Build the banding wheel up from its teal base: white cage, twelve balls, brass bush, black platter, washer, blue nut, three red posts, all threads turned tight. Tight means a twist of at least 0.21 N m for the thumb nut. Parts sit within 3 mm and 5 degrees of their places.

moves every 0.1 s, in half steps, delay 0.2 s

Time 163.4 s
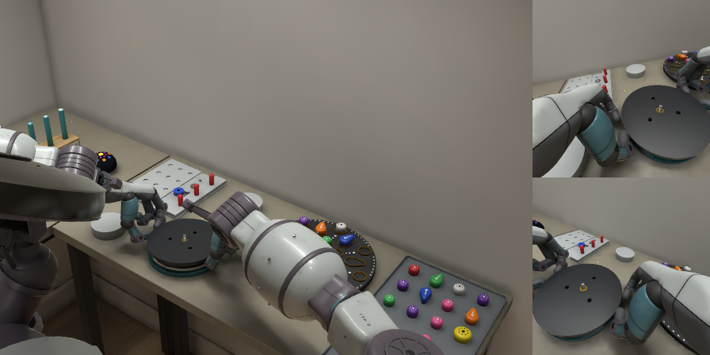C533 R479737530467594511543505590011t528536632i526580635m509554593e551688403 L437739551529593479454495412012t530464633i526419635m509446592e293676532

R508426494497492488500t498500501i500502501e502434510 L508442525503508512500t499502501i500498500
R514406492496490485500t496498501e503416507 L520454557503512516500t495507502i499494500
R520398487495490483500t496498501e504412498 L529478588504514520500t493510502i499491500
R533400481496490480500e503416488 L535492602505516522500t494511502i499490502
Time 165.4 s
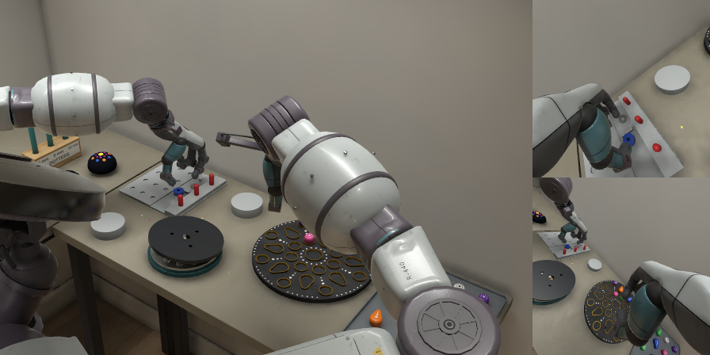C533 R510684511500600500526500597013t524535633i526582636m509554593e555649383 L450733602488598485436481426037t522482643i522402645m509446592e330668556

R483518505501500502500 L499472498t502493490i502507490
R470534511501508506500 L496454486496500495500t502491491i502509491
R459546516501518513500 L492446466491502489500t501490495i502510496
R450556520501524517500 L481462436487502486500t500491498i501510499
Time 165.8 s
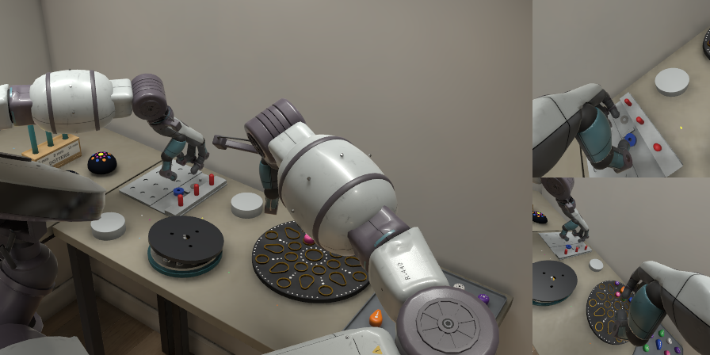C533 R508687512499600500526500596013t524535633i526582636m509554593e555650385 L450729602488598485436481426030t523477636i524407637m509446592e330667556

R445562519502528521500e495528535 L477484410484502483500t500494500i500505500
R441566521502530521500e493532540 L473498396482502484500t500496500i500504500
R443566520501528522500e492542543 L475502396482502484500t501500500
R443566520501528522500e489548546 L477502401484502483500t501500500
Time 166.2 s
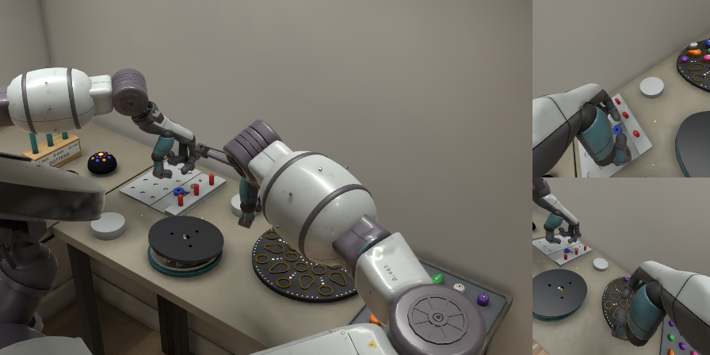C533 R496699516485599502544505590013t524535633i526582636m509554593e555656392 L447722586499597476433481428015t524467633i526417635m509446592e320668552

R445566519502528521500e491548539 L478504409485500485500t500503500i500501500
R447568518502528519500 L480508424487500490500t500499499i500503499m500500499
R454566515501526517500 L486512443491502493500t500499500i500500499m500499500
R468560512501518513500 L495518467t500499500i500501500
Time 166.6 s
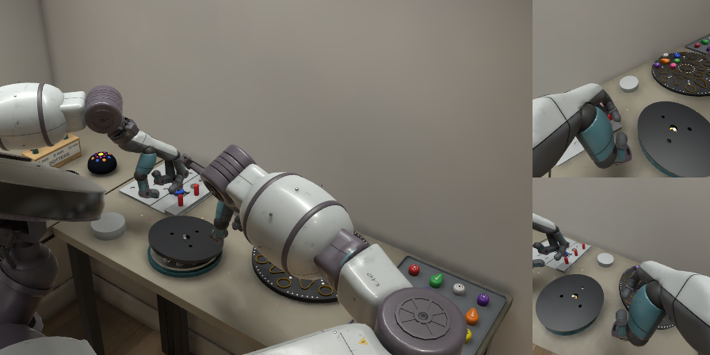C533 R483714521470595508561513579013t524535633i526582636m509554593e553665401 L442722565510594466430482431015t524468633i526418635m509446592e307672543

R481552506501508506500e496534511 L498520486t500499501i500498501
R493538503e499520503 L498512496t500499500
R500522500501502502500e498512501 L500504500i500499500
R500510500
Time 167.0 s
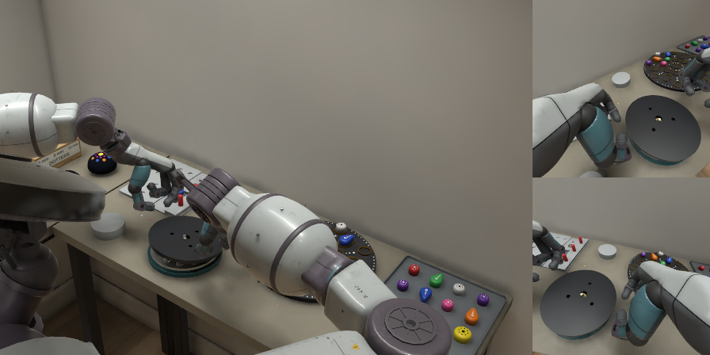C533 R477726523464593511568518571013t524535633i526582636m509554593e551676406 L441726558511592464429482432014t524466633i526419635m509445592e302674540

R500504500500500500500
hold
R502500499
hold
hold
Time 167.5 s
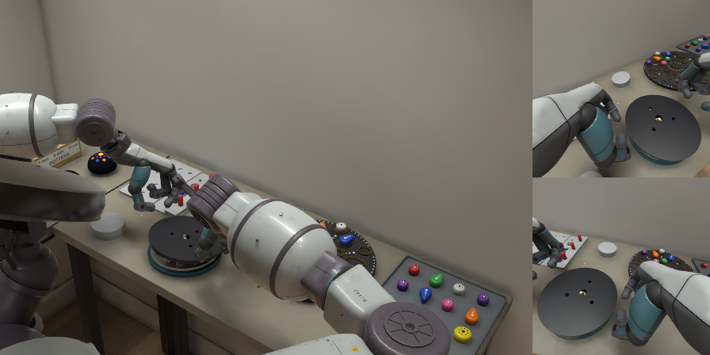C533 R476728523463592512568518571013t524535633i526582636m509554593e551677406 L441726558511592463429482432013t524466633i526418635m509445592e302674540

R499512503 L500512500
R497524503 L502526499
R496534506 L504534498
R494536507 L505534496
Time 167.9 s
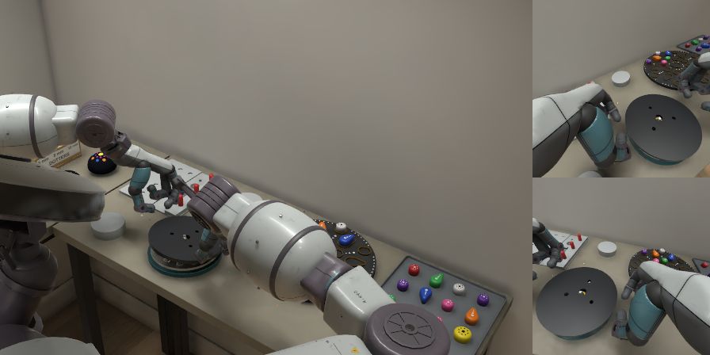C533 R476730523463592512568518571013t524535633i526582636m509554593e550678406 L441728558511592463429482432013t524466633i526418635m509445592e302674540

R495528504 L505526496
R494516502 L503518497
R493506505 L504508494
R492502508e496494511 L506502493
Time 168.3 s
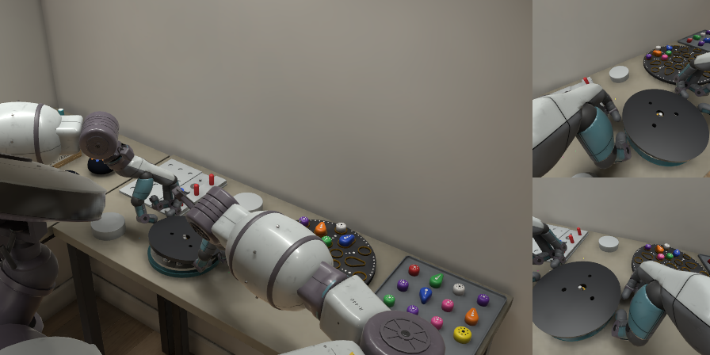C533 R476736524463592511568518571013t524535633i526582636m509554593e550683407 L442734557511592463429481432013t524466633i526418635m509445592e303674541

R492500508 L508500492
R492500508 L508500492
hold
L506500493500500500500
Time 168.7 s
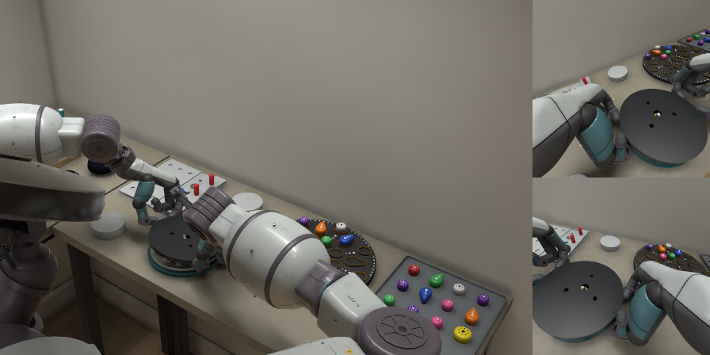C533 R474737525464592511568518571013t523535633i526582636m509554593e549682409 L443735556511592463429482432013t523466633i526418635m509445592e304674541

hold
Rt502500501
Ri500499499 Lt502499501
hold
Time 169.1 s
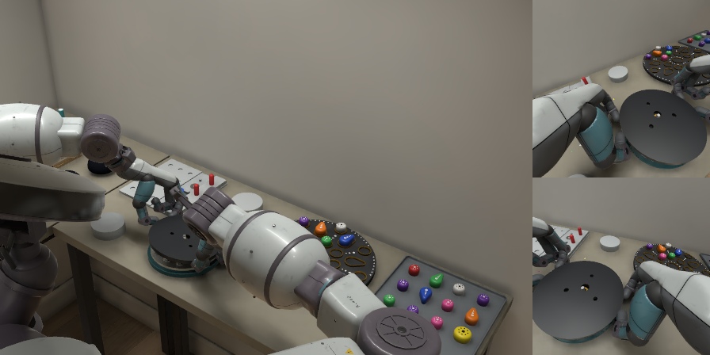C533 R474737525463592512569518570013t523535633i526582636m509554593e549683409 L443734556512592463430482431013t523466633i526418635m509445592e304674541

Lt503499501i500500501
hold
Rt502500500
R493498505t503500500i500499500
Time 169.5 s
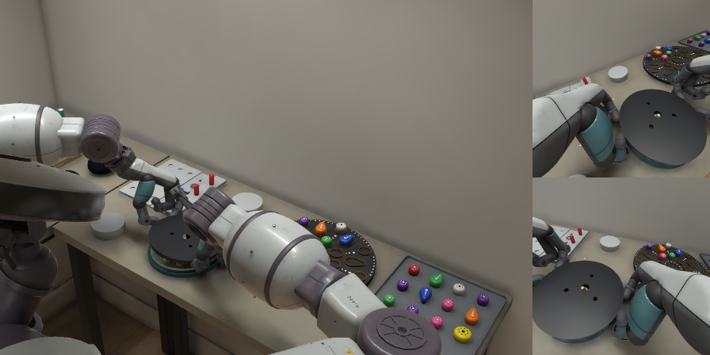C533 R474737525463592512569518570013t523535633i526582635m509554593e549683409 L443734556512592463430482431013t523465633i526418635m509445592e304674541

hold
R494496507501498497500 L505500491501502497500t504499500i500501500
R493494505500498496500
R492492506501498493500 L505500491502500495500
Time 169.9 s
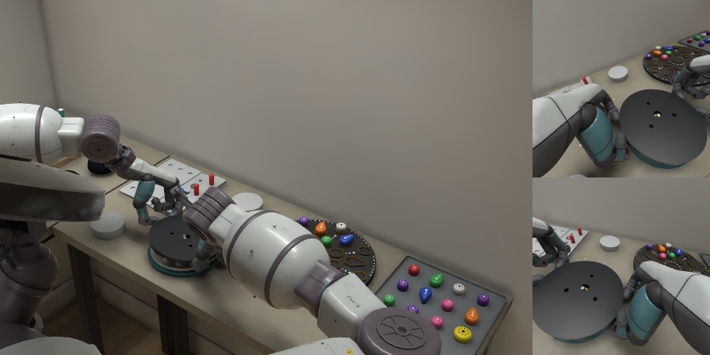C533 R474737525463592512569518570013t524534633i526582635m509554593e549683409 L443734556512592463430482431013t523465634i526418635m509445592e304674541

R492492506501496491500t503501500i500499500 L504502489501500493500
R492492506500494489500 L502502488502498490500
R492490506502492488500 L499502487502496490500t504499499
R492490506502492490500 L498504486502494490500
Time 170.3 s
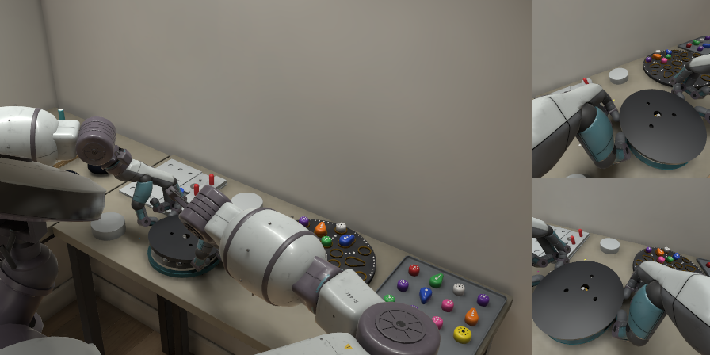C533 R475736526467594512569515571013t524534633i526582635m509554593e549681410 L443735556516592464430485431013t523465633i526418635m509445592e302674540

R492490506501492491500 L500502485502494490500t505499499e482496488
R492494506501494493500 L502502488501496493500t505499500
R490496507502494495500 L502502490
Rt504501501
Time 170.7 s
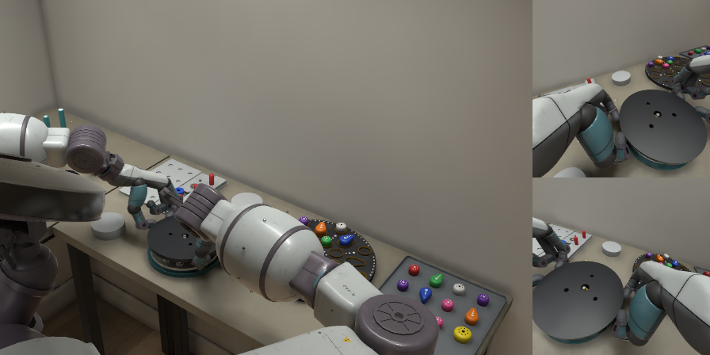C533 R475734526474596512566509574013t524535633i526582635m509554593e548678412 L442735555525591467432492427013t524465633i526418635m509445592e297675536

R491498504499498498500 L507500491500500500500
Ri500498500
hold
Lt505499501
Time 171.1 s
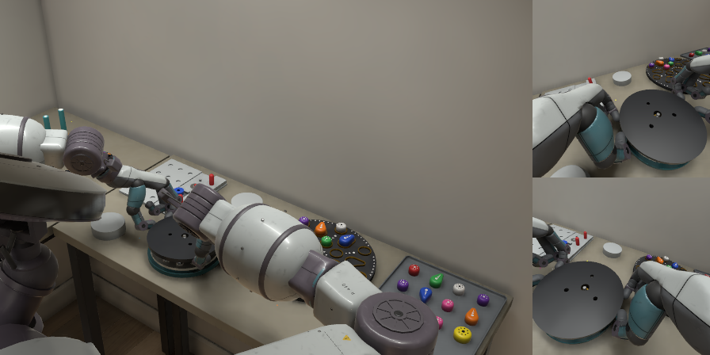C533 R475734526476596512565507575013t524535633i526582636m509554593e548678412 L442735555527590467433493426013t524466633i526418635m509445592e296675535

R491500504501498497500t504500500 L507500491502502499500
R490500502i501498499 L507502491504502498500
R487500501501500497500 L504502489504502498500
hold
R491502504i501498499 L507502491t505498501
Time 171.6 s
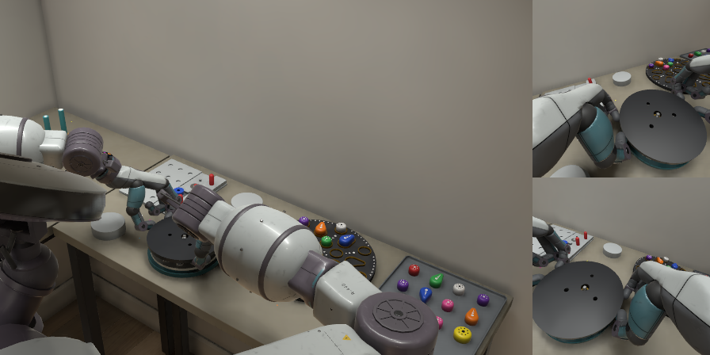C533 R475734526476596513565506576013t524535633i526582636m509554593e548678412 L442736555528591468433494426013t524466633i526418635m509445592e295675534

R491504504 L508504492
R491506504 L508506492
R491508504 L507508491
R491508504e497498508 L507508491t505498500
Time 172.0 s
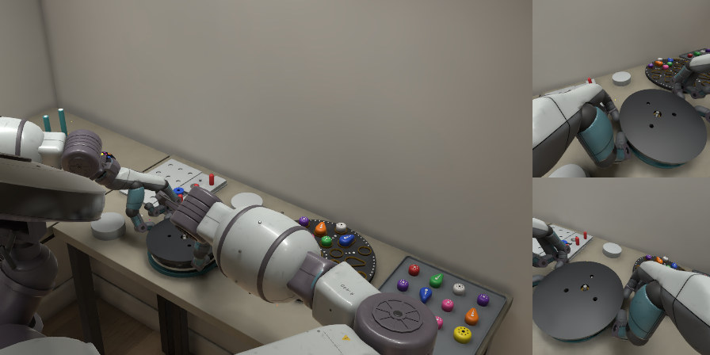C533 R475735526477596513566505575013t524535633i526582635m509554593e548678412 L441736555528591468432495427013t524465634i526418635m509445592e295675534

R491508504e497496508 L508506492
R491506504 L508506492
R491504504
R491502504502498499500 L507502491
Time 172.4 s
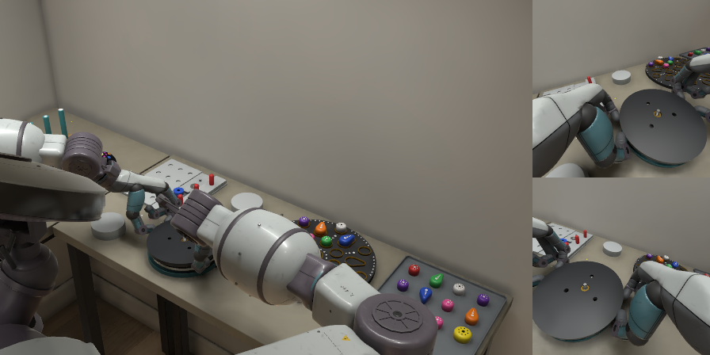C533 R475736526477596513566505575013t524535633i526582635m509554593e548678412 L441738555528591468432495427013t524465634i526418635m509445592e295675534

hold
Lt505499500
Lt505499499
Rt504501500
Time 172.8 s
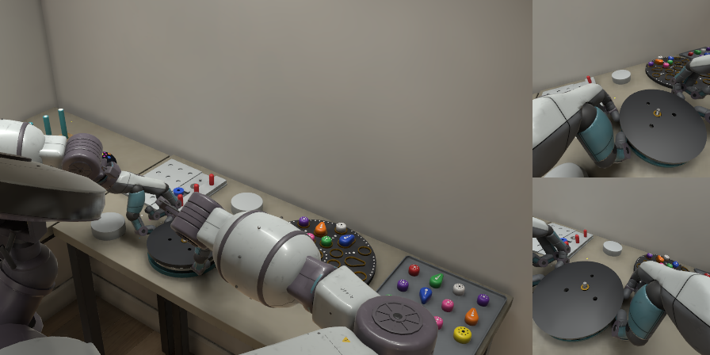C533 R475737526477596514566505575013t524535633i526582635m509554593e548679412 L441738555528591468432495427013t524465634i526418635m509445592e295675534

hold
hold
hold
hold
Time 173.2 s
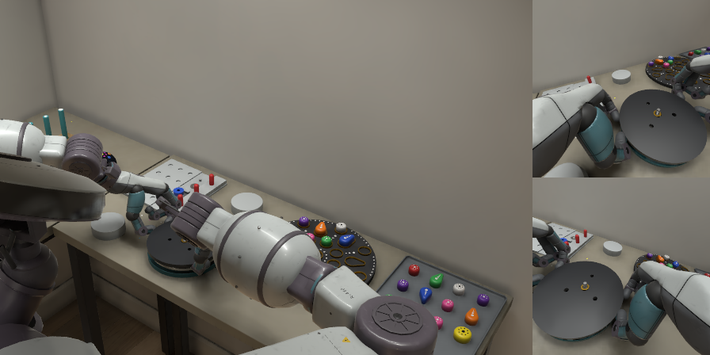C533 R475737526477596514566505575013t524535633i526582635m509554593e548679412 L442739555528591468432495427013t524465633i526418635m509445592e295675534

hold
Lt505498501
L506500493
R494500502 L503500497
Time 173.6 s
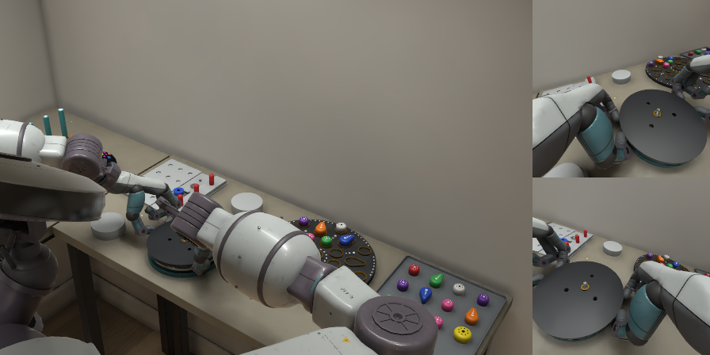C533 R475737526477596514566505575013t524535633i526582635m509554593e548679412 L442739555528591468432495427013t524465633i526418635m509445592e295675534

R501500497 L498500501
R505498491 L493500505i500501499
R510496489i500498499 L489500509
R511488491t501500500 L489490509
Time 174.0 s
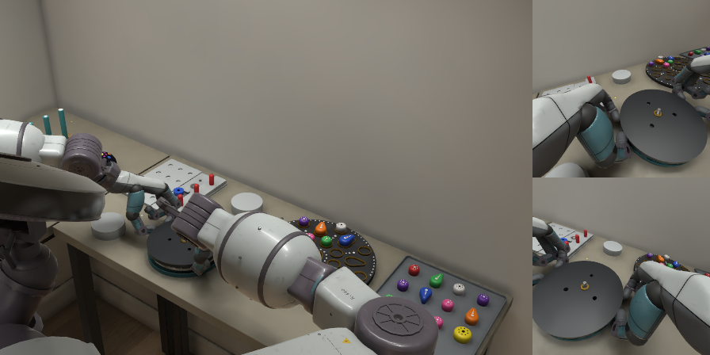C533 R475737526477596514565505576013t526535633i526582635m509554593e548679411 L441739555528591468432495427012t526465634i526418635m509445592e295675534

R507476495t498500500i499501501 L490478507t500500499i500499500
R506454498498494496500t497499500e502460499 L491458508t498501500i500499501
R507432497497486493500i500502501e503440497 L490440513502500504500t496502500
R513410494495480489500t498500500i500501500e504428489 L499436538505500511500
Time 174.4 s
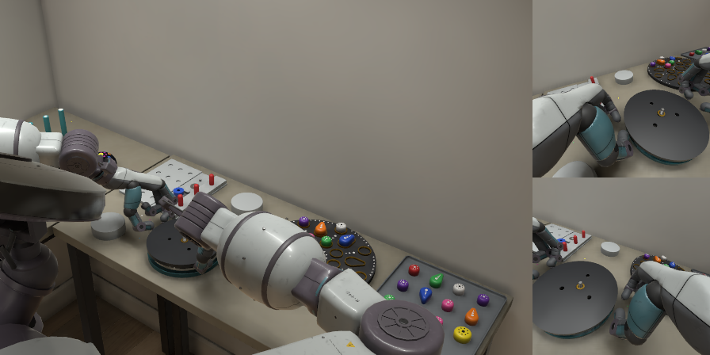C533 R477735524477596514565504576012t528535633i526580635m509554593e549678409 L439736557528591468432495427011t529464634i526419635m509445592e293676532

R522400491494476487500t499500500e505426481 L513448566509502520500t497502500i500499500
R536400489494474485500e505426472 L529472588511502526500t498505500i499496500
R549406483494474487500e508430457 L538494599512502528500t499508500i499493499
R560412477494476487500 L540502603513500529500t500510500i499490500
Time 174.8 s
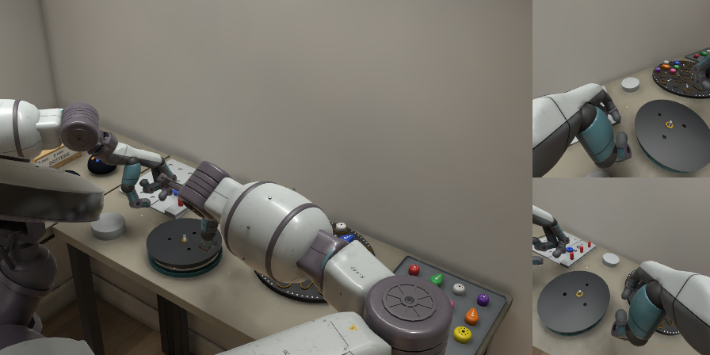C533 R479719523482598510556502583013t525535633i526582635m509554593e550664406 L438725563523593471432494427013t525465634i526418635m509445592e297675536

R569418473494476487500 L539502601514500529500t497511506i498489506
R572432469494476487500 L536506593514500527500t497509510i498491509
R570442470495476489500 L533514586512500523500i498494508
R561454476497484493500e507478451 L525526563510502518500t500503504
